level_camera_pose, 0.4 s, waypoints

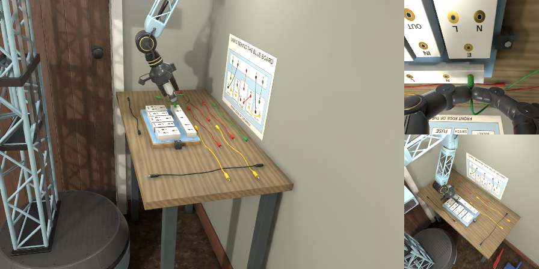R -79 537 1406, 44 89 9, -22 1 98, 0, tips 0 -12 158, 30 110 168, 0 9 161, -30 110 168. Camera 616, 4 44 90, 100 -8 0
R480634602544589509478501598000t500500500i500500500m500500500r500500500

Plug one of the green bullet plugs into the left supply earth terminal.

R480637602544589510478501598000t500514490i500488507m500476483r500488507
